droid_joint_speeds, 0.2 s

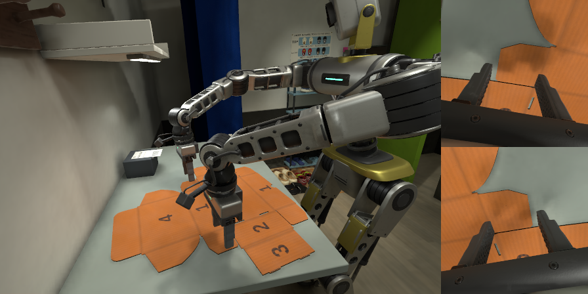R joints 90 10 -115 45 -68 71 -157, 586 -109 41, -2 7 -100, 15 -99 -7, 60. L joints 92 33 -113 72 102 -68 45, 540 203 40, 1 -7 -100, 15 -99 7, 60. Torso joints 425. Base. Camera 617 599 412, -20 -91 -36, -97 24 -7

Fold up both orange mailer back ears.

[-0.02, -0.04, 0.01, -0.06, 0.00, 0.01, -0.05, 0.45, 0.00, 0.01, -0.01, 0.02, -0.01, -0.01, 0.02, 0.45, 0.000, 0.000, 0.000, 0.00]
